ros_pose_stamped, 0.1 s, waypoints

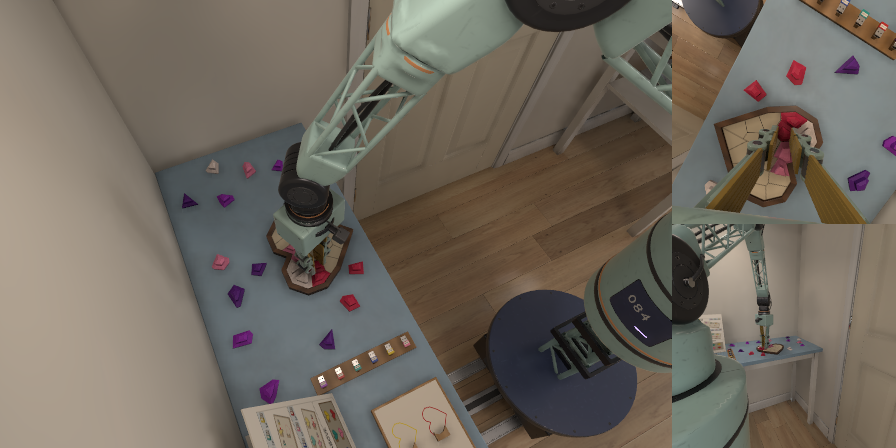R 712 -428 42, 0 0 -100, 93 38 0, 24. Base. Camera 860 -7 986, -22 -45 -87, -90 43 1
pose: {position: {x: 0.7115, y: -0.4278, z: 0.0418}, orientation: {x: -0.558, y: -0.830, z: 0.000, w: 0.001}}
gripper: {position: 0.0236}
base: {forward: 0.0000, left: 0.0000, turn_left: 0.000}

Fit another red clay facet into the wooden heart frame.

pose: {position: {x: 0.7119, y: -0.4281, z: 0.0410}, orientation: {x: -0.562, y: -0.827, z: 0.000, w: 0.000}}
gripper: {position: 0.0288}
base: {forward: 0.0002, left: 0.0000, turn_left: 0.000}
